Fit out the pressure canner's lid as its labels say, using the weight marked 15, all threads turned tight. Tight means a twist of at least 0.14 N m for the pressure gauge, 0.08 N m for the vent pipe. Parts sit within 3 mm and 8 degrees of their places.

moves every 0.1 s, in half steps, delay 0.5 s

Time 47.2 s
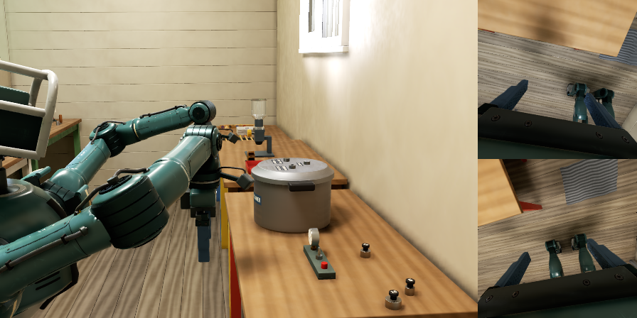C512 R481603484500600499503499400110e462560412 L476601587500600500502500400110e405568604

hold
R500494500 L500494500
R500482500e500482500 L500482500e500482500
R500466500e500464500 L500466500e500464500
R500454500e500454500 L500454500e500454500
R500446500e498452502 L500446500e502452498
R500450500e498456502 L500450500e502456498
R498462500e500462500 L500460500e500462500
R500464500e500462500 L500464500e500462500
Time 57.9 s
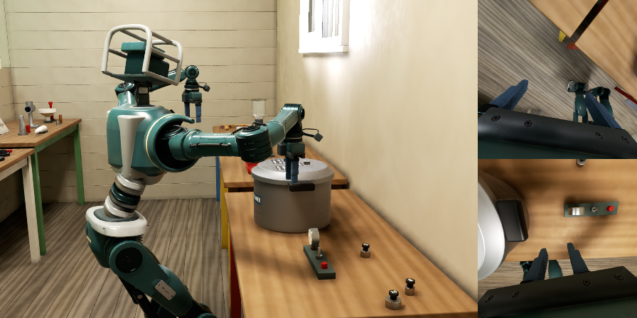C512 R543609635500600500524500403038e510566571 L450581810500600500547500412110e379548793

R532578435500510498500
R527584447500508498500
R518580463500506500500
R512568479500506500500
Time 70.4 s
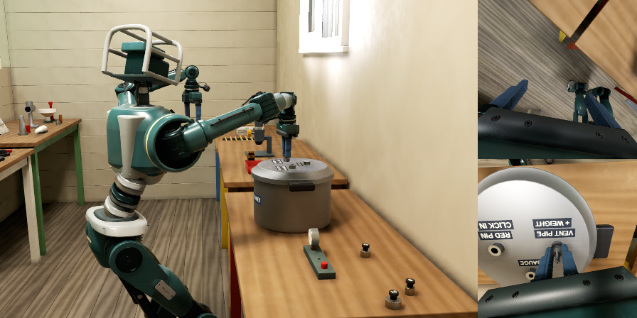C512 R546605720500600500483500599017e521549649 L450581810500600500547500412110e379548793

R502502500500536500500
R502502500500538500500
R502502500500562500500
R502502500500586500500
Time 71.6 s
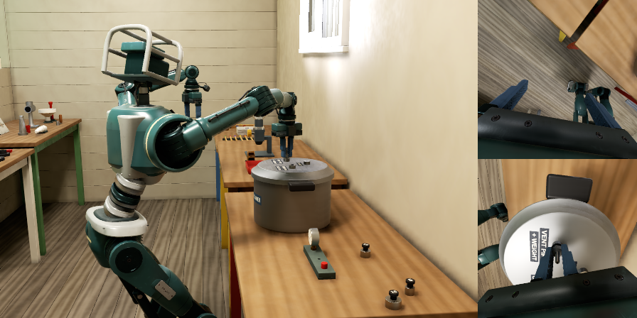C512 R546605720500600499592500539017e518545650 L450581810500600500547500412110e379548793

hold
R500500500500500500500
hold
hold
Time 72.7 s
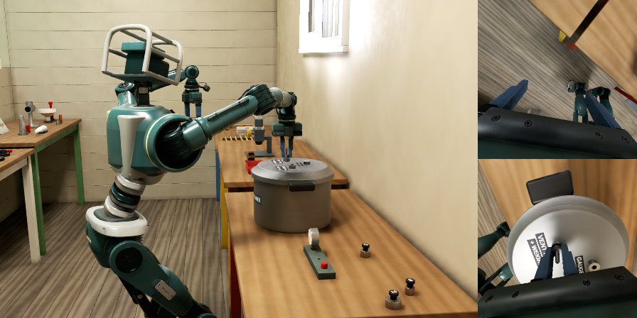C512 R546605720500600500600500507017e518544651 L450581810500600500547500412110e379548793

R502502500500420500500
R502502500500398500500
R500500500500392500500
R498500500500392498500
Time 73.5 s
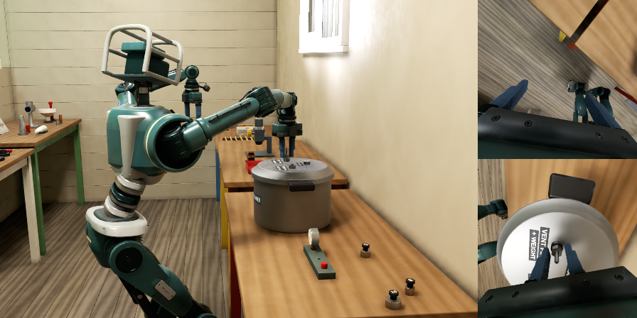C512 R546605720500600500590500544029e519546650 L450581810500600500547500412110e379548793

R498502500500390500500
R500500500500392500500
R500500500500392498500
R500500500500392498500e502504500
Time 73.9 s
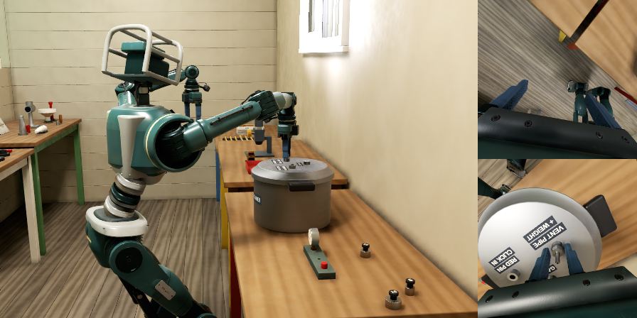C512 R546605720500600500521500598029e521549649 L450581810500600500547500412110e379548793

R500500500500390500500
R500500500500390500500
R500500500500392500500
R500500500500392500500
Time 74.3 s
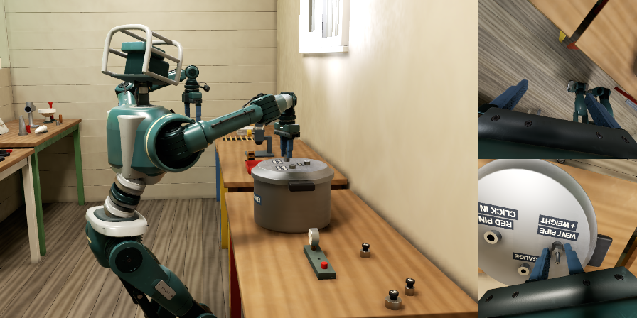C512 R546605720500600500444500583029e522551649 L450581810500600500547500412110e379548793

R500500500500392500500
R500500498500392498500
R500500500500390498500
R500500500498390500500
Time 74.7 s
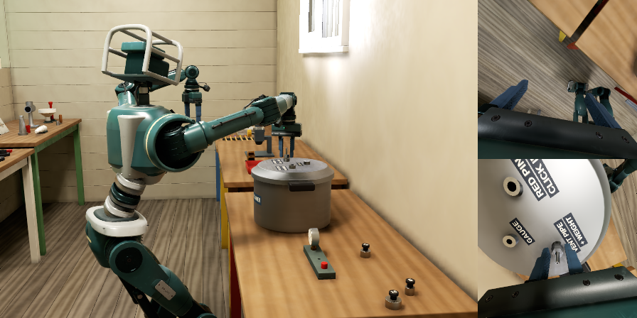C512 R546605720500600500401500516029e522553648 L450581810500600500547500412110e379548793

R500500500498392500500e498502502
R500500500500392500500
R500500500500392500500
R500500500500392500500
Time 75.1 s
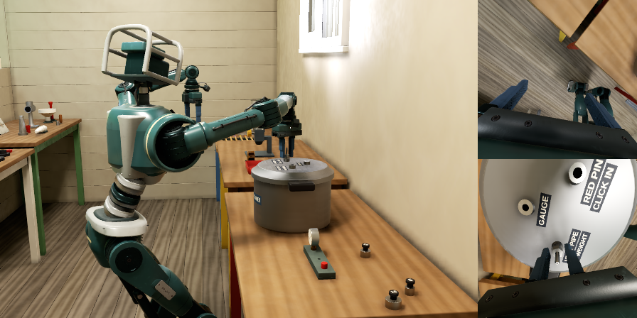C512 R546605720500600500420500441029e523555648 L450581810500600500547500412110e379548793

R502500500500394500500
R500500500500426500500
R500500500500470500500
hold
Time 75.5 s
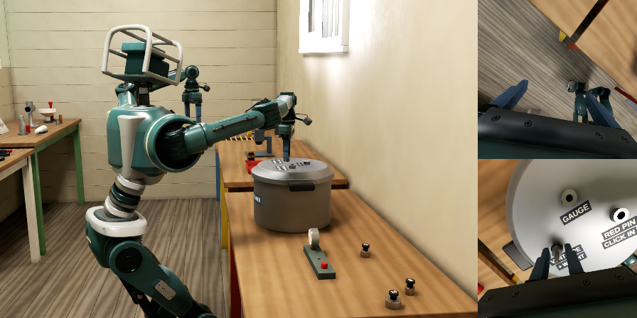C512 R546605720500600500487500401029e523556648 L450581810500600500547500412110e379548793

R500500500500500500471
hold
hold
hold
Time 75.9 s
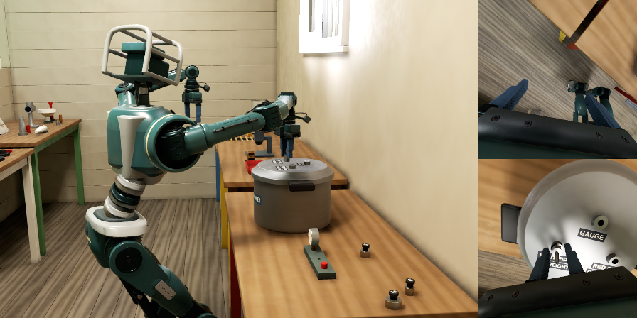C512 R546605720500600500555500416029e523558648 L450581810500600500547500412110e379548793

R502500500500504500500
R502500500500538500500
R502500500500580500500
R502500498500604500500
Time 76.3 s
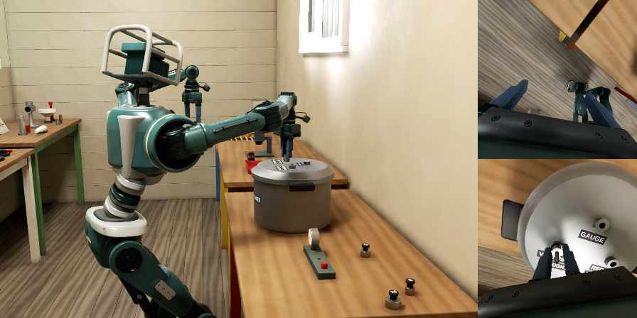C512 R546605720500600500557500418018e523558648 L450581810500600500547500412110e379548793

R500500498500608500500e498486498
R500500498500588500500
R500500498500558500500
R502500498500542500500
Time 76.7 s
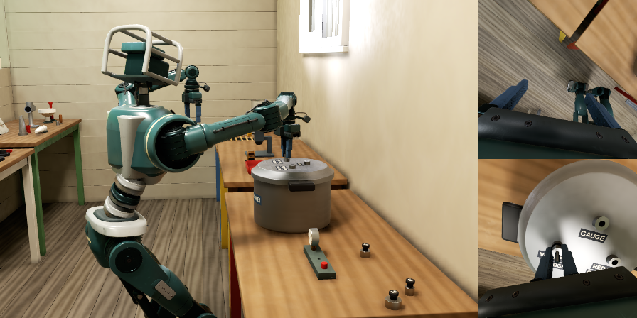C512 R546605720500600500554500416017e523558648 L450581810500600500547500412110e379548793

R502500498500538500500
R500500498500538500500
R500500498500540500500
R500500498500562500500
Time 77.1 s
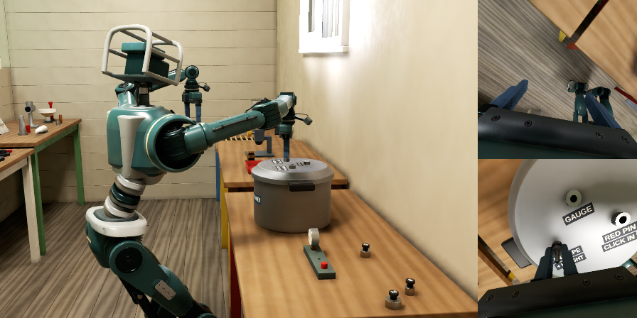C512 R546605720500600500478500402017e523556648 L450581810500600500547500412110e379548793

R500500498500590500500
R500500498500606502500
R500500498500610502500
R500500498500612500500
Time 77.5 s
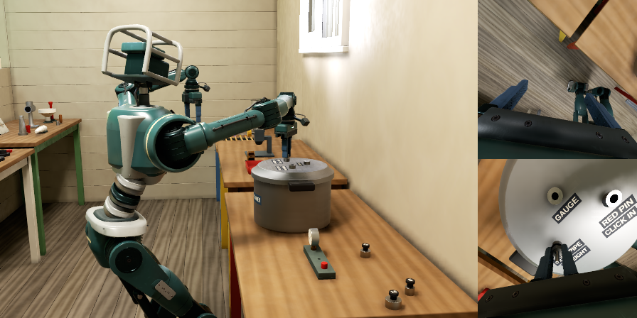C512 R546605720500600500451500413017e523555648 L450581810500600500547500412110e379548793

R500500498500612500500
R500500498500612500500e496486501
R500500498500612500500
R500500500500610500500
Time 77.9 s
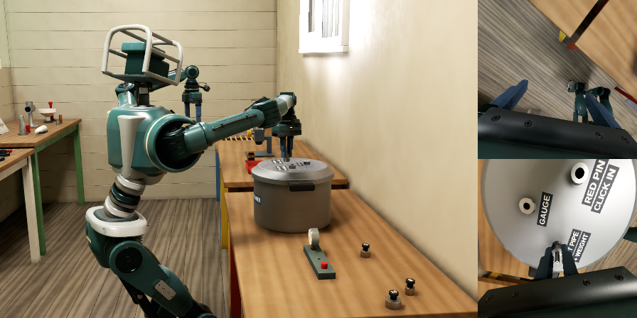C512 R546605720500600500415500447017e523554649 L450581810500600500547500412110e379548793

R500500500500608500500
R500500500500586500500
R500500500500558500500
R500500500500542500500
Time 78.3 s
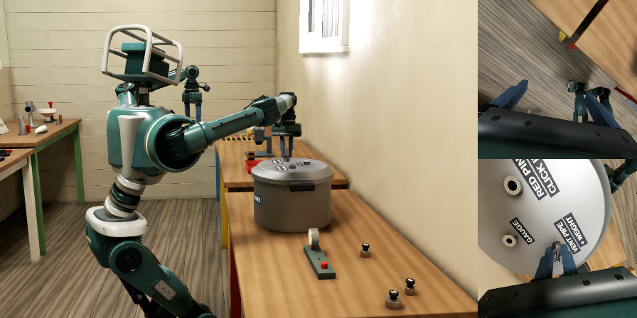C512 R546605720500600500406500535017e522553649 L450581810500600500547500412110e379548793

R500500500500536500500
R500500500500536500500
R500500500500538500500
R500500500502560500500
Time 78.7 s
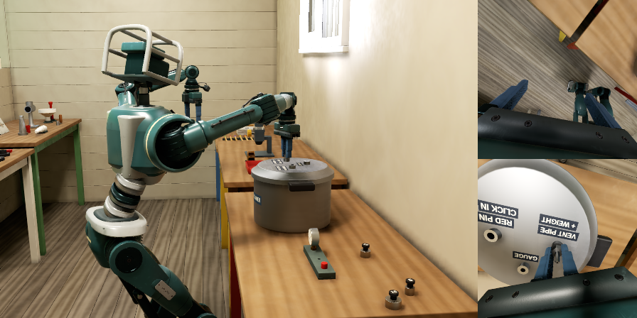C512 R546605720500600500455500589017e521551649 L450581810500600500547500412110e379548793

R500500500502590500500e494482501
R500500500500606500500
R500500500500610500500
R500500500502610500500
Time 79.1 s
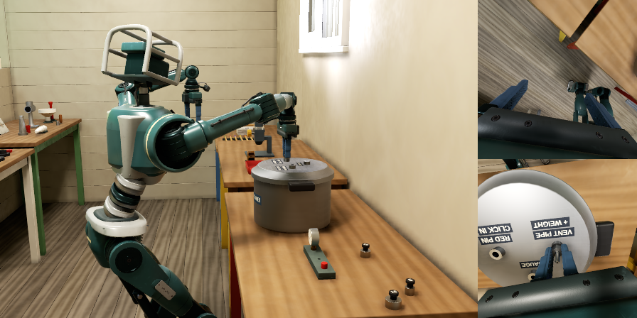C512 R546605720500600499480501598017e521550649 L450581810500600500547500412110e379548793

R502500500502610500500
R502500500502610500500
R502500500502608500500
R502500500502574500500
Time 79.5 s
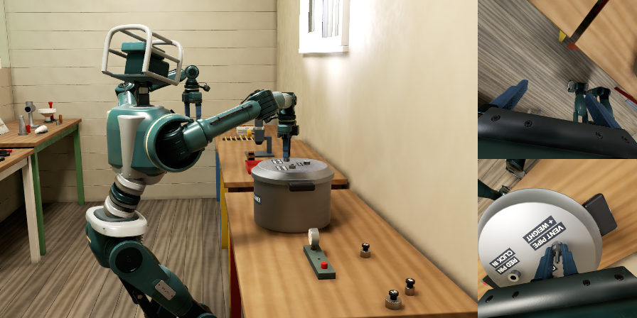C512 R546605720500600499542500591017e520547650 L450581810500600500547500412110e379548793

R502500500500532500500
hold
hold
R502500500500498500512
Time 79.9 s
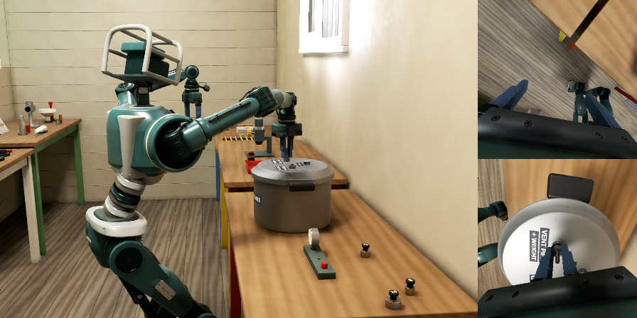C512 R546605720500600500595500532017e519545650 L450581810500600500547500412110e379548793

hold
hold
hold
R500500500500498500500
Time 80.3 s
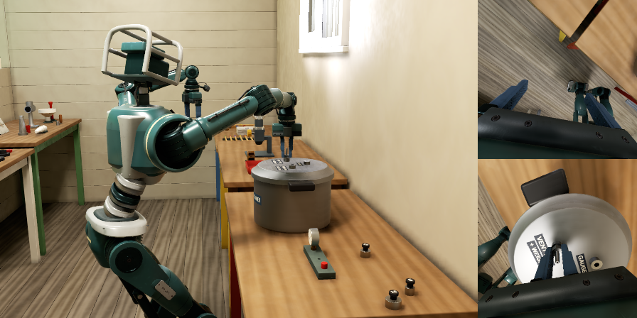C512 R546605720500600499600500498017e518544651 L450581810500600500547500412110e379548793

R500500500500464500500
R500500500500422500500
R500500500500398500500
R498500500500392500500
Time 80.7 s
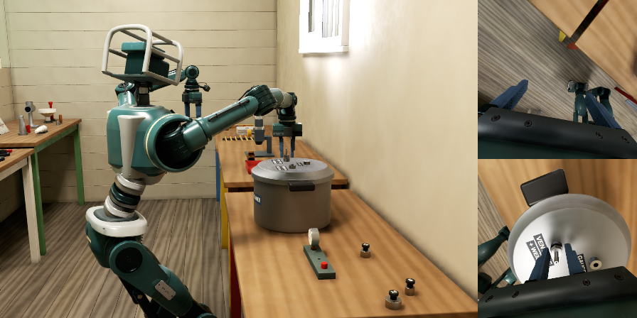C512 R546605720500600499600500499029e518544650 L450581810500600500547500412110e379548793

R498500500500390500500
R500500502500390500500
R500502500500392500500
R500500500500392500500
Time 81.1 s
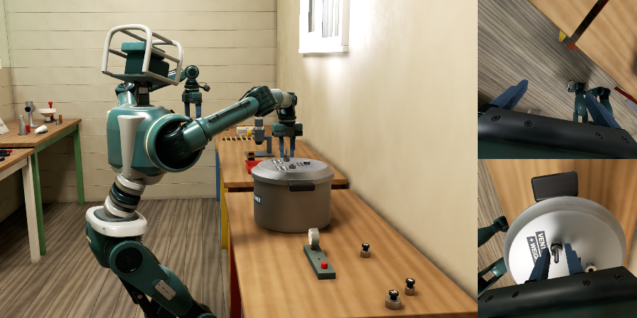C512 R546605720500600500598500517029e519545650 L450581810500600500547500412110e379548793

R500500500500392498500e502504500
R500500500500392498500
R498500500500392500500
R498500500500392500500
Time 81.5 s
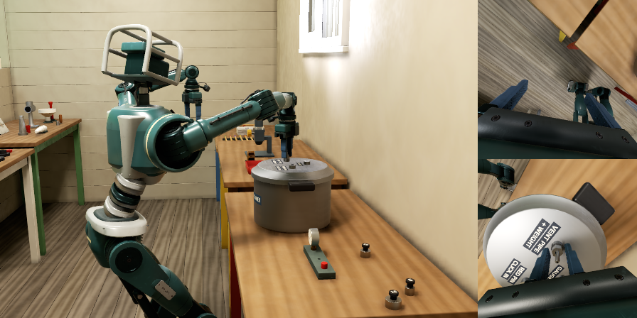C512 R546605720500600500548500588029e520548649 L450581810500600500547500412110e379548793

R500500500500390500500
R500502500500390500500
R500502500500392500500
R500500500500392500500
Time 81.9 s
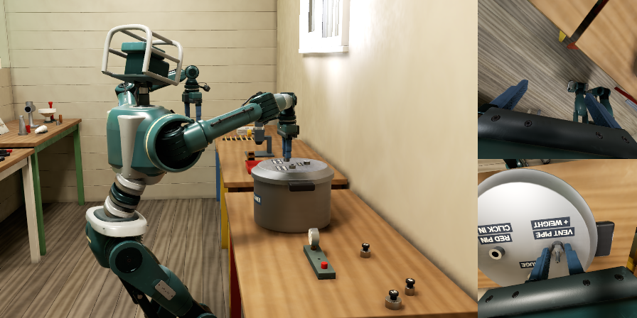C512 R546605720500600500479500598029e521550649 L450581810500600500547500412110e379548793

R500500498500392498500
R500500498500392500500
R500500500500392500500e500500500
R500500500500390500500
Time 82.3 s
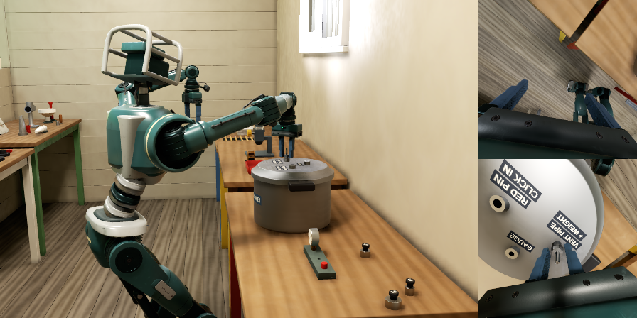C512 R546605720500600500410500544029e522553649 L450581810500600500547500412110e379548793

R500500500500390500500
R500500500500392500500
R502500500500392498500
R500500500500392498500
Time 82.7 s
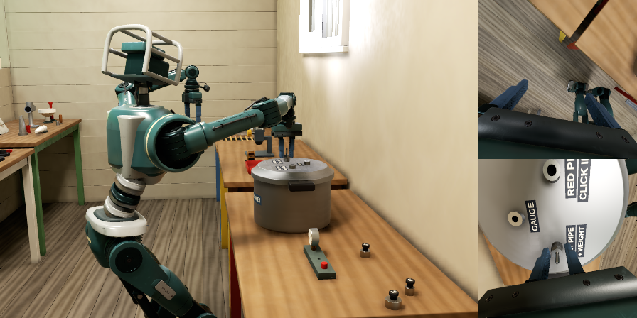C512 R546605720500600500406500466029e523555648 L450581810500600500547500412110e379548793

R500500500498392500500
R500500500498394500500
R500500500500426500500
hold
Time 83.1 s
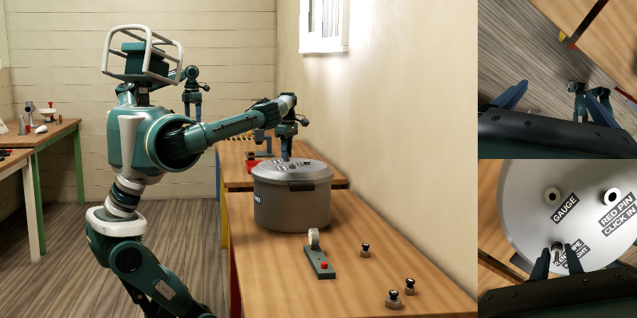C512 R546605720500600500460500408029e523556648 L450581810500600500547500412110e379548793

R500500500500494500500
R500500502500500500471
hold
R500500500
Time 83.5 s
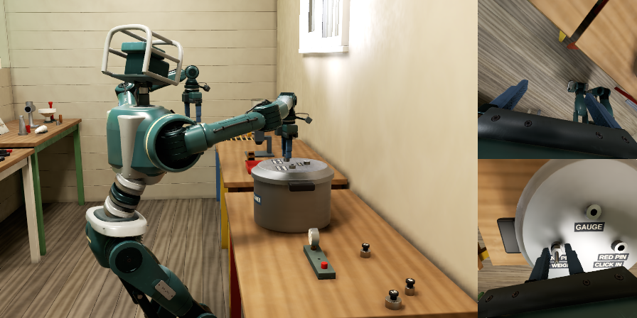C512 R546605720500600500537500407029e523557649 L450581810500600500547500412110e379548793

hold
R500500498500504500500
R500500498500536500500
R500500498500578500500
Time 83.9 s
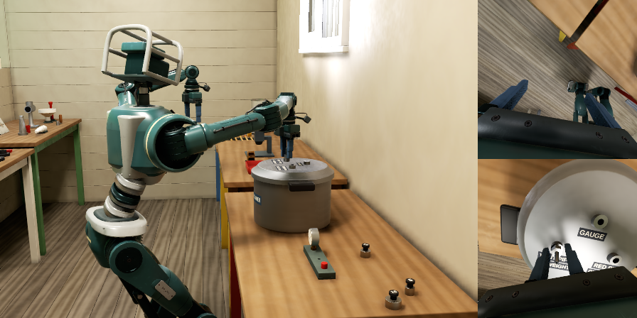C512 R546605720500600500550500413027e524558648 L450581810500600500547500412110e379548793

R500500498500602500500
R500500498500610500500
R500500498500610500500e498488498
R500500498500610500500
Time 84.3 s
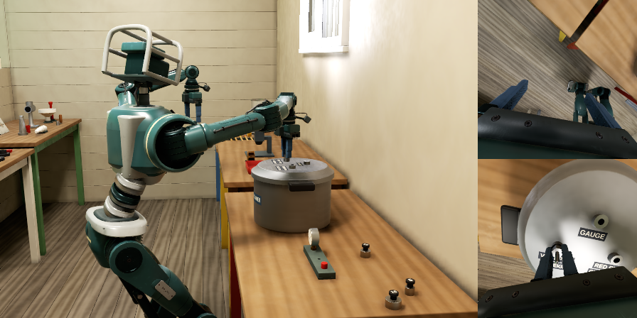C512 R546605720500600500548500412017e524558648 L450581810500600500547500412110e379548793

R500500498500610500500
R500500498500608500500
R500500500500586500500
R500500500500558500500
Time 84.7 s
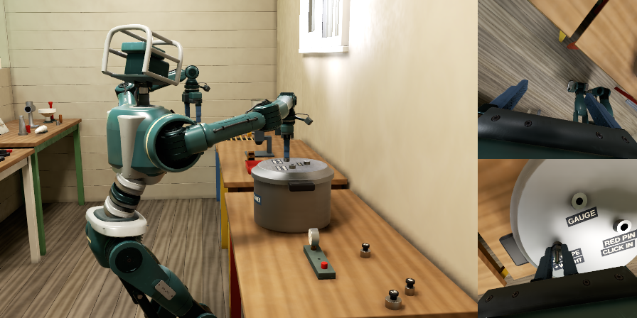C512 R546605720500600500484500401017e523557648 L450581810500600500547500412110e379548793

R500500500502542500500
R500500500500536500500
R500500500500536500500
R500500500500538500500
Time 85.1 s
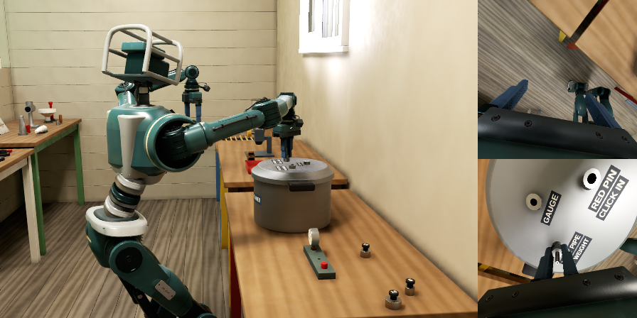C512 R546605720500600500418500442017e523555649 L450581810500600500547500412110e379548793

R500500500500560500500e496488499
R500500500502588500500
R500500500500604500500
R500500500500608500500
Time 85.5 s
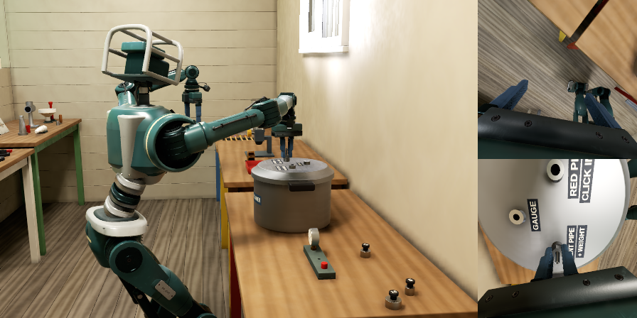C512 R546605720500600499403500475017e523554649 L450581810500600500547500412110e379548793

R500500500502608500500
R500500500500608500500
R500500500500608500500
R502500500502608500500
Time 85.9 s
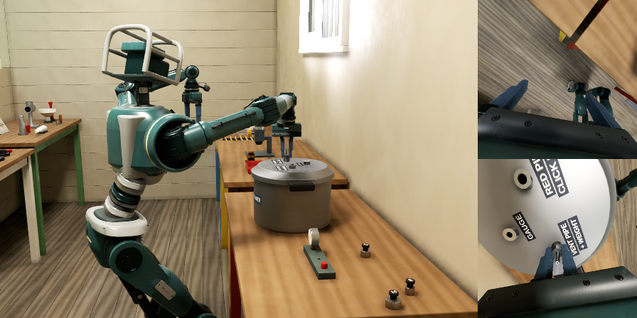C512 R546605720500600500402500521017e522553649 L450581810500600500547500412110e379548793

R502500500500608500500
R502500500500610500500e493484504
R502500500502610500500
R502500500500608500500
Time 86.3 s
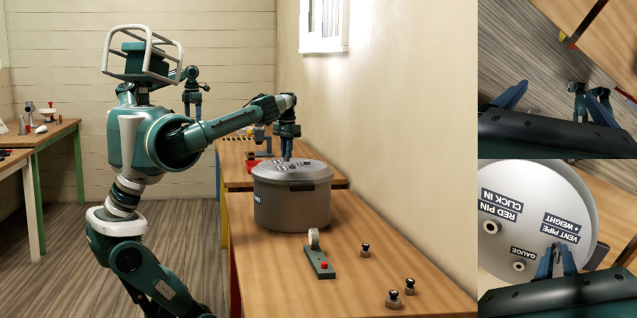C512 R546605720500600499446500584017e522551649 L450581810500600500547500412110e379548793

R502500500500608500500
R502500500502608500500
R502500500502608500500
R502500500500606500500
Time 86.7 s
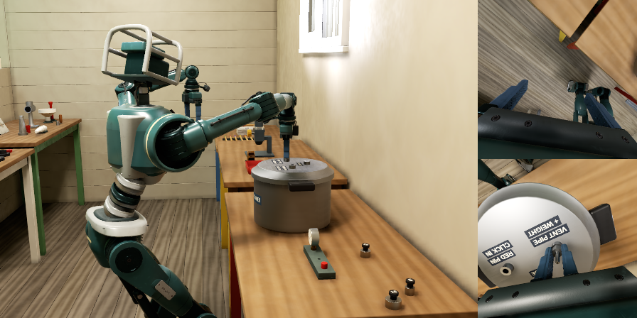C512 R546605720500600500524500597017e521549649 L450581810500600500547500412110e379548793

R502500500500574500500
R502500500500530500500
R502500500500506500500
hold
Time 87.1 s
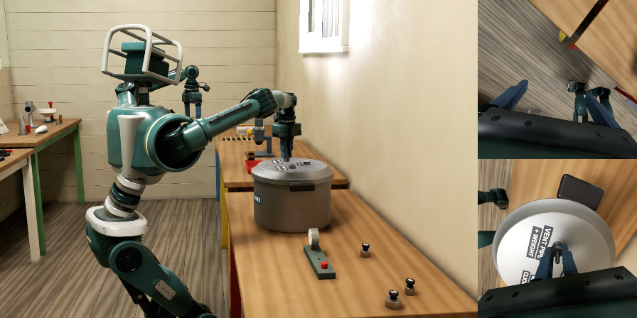C512 R546606720500600500581500559017e519546650 L450581810500600500547500412110e379548793

R502500500500500500512
hold
hold
hold
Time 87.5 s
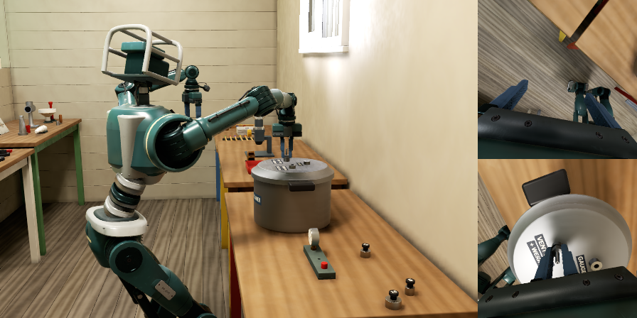C512 R546606720500600499600500500017e518545650 L450581810500600500547500412110e379548793

R500500500500496500500
R500500500500464500500
R500500500500424500500
R498500500500400500500
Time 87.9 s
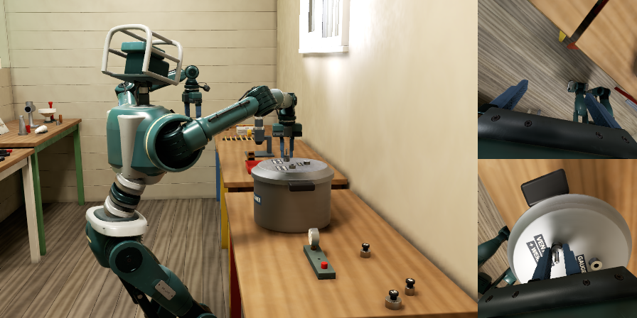C512 R546606720500600500600500499027e518545650 L450581810500600500547500412110e379548793

R498500500500394500500
R500500500500394500500
R500502500500394500500e504508499
R500500500500394498500
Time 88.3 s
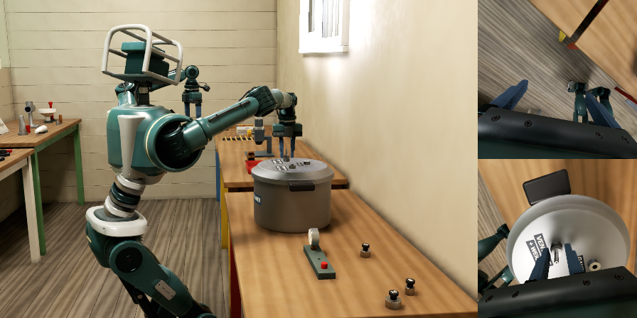C512 R546606720500600499600500504029e519545650 L450581810500600500547500412110e379548793

R500500500500394498500
R500500500500394500500
R500502500500394500500
R500500500500394500500
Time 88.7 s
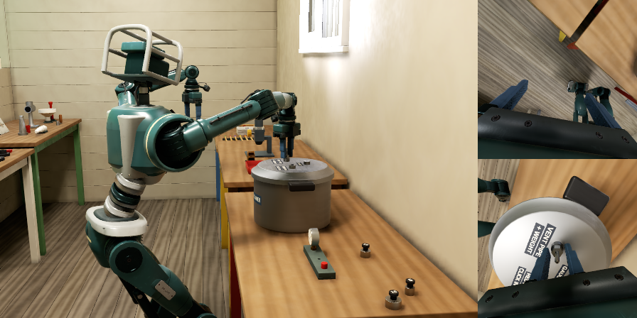C512 R546605720500600500565500576029e520548649 L450581810500600500547500412110e379548793

R498500500500394500500
R500500500500394500500
R500500500500394498500
R500500498500396498500
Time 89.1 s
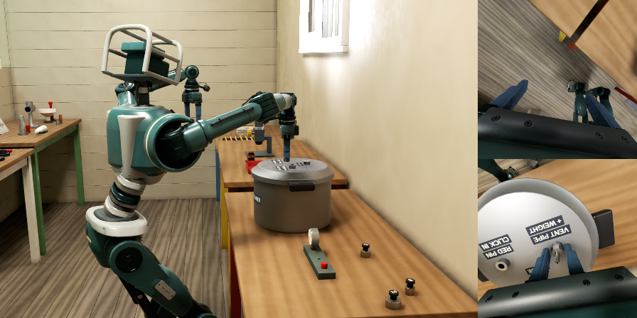C512 R546605720500600500502500600029e521550649 L450581810500600500547500412110e379548793

R500500498500398500500
R500500500500430500500
R500500500500470500500
hold
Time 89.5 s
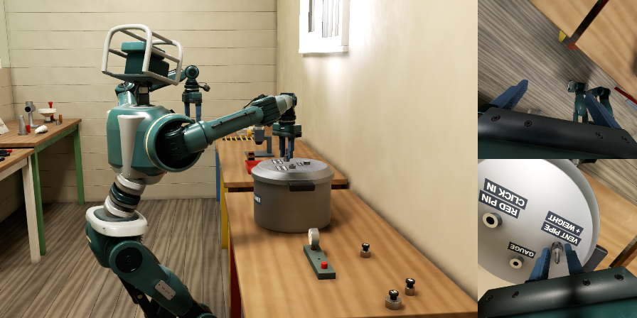C512 R546606720500600500424500565029e522552649 L450581810500600500547500412110e379548793

R500500500500500500471
hold
hold
hold
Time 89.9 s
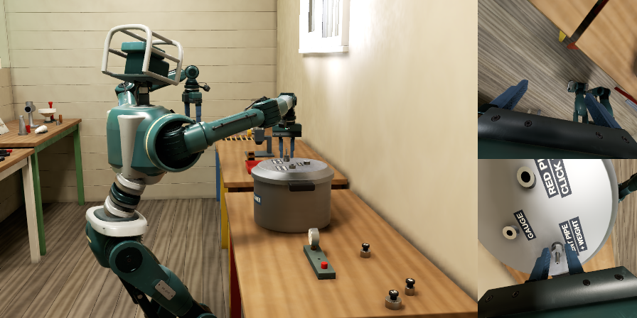C512 R546605720500600500400500506029e523554648 L450581810500600500547500412110e379548793

R500500500500502500500e498494502
R500500500500532500500e497490503
R500500500500570500500
R500500502500590500500
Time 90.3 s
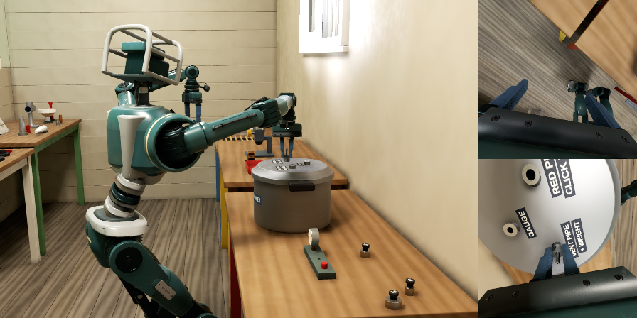C512 R546606720500600500400500500018e523554648 L450581810500600500547500412110e379548793

R500500502500594500500
R500500502500594500500
R500500502500594500500
R502500502500594500500
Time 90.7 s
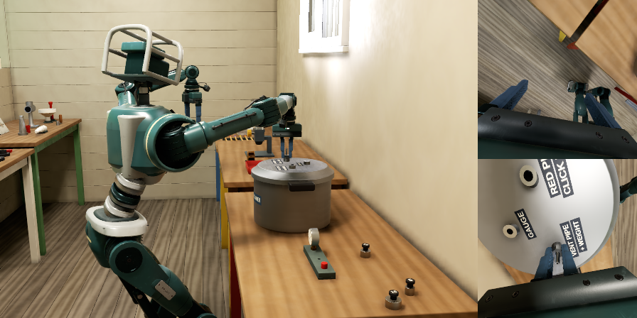C512 R546606720500600500400500509017e522553648 L450581810500600500547500412110e379548793

R502500502502594502500
R502500502502594500500
R502500500500594500500e494484501
R502498500500596500500
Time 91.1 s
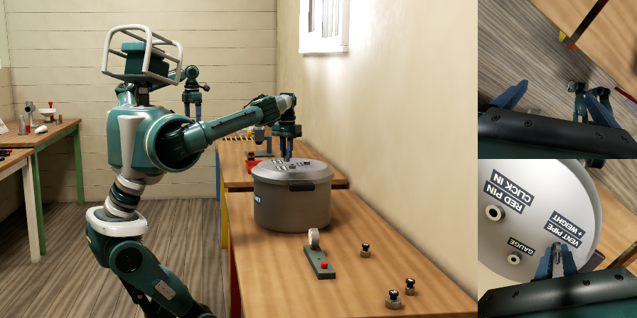C512 R546606720500600500428501570017e522552649 L450581810500600500547500412110e379548793

R502498500500596500500
R502498500500588500500
R504498499500580500500
R504498499502568500500
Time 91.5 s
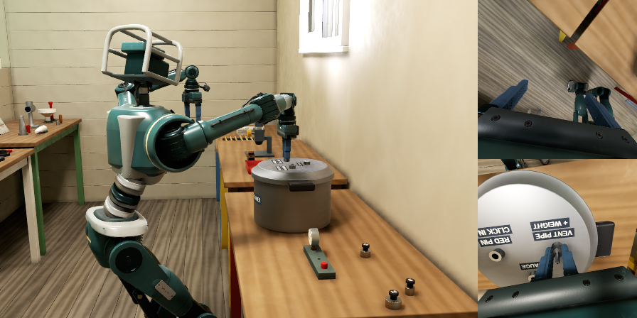C512 R545606720500600500490500599017e521550649 L450581810500600500547500412110e379548793

R504498499502554500500
R502498500500542500500
R502498500500534500500
R502498500500520500500
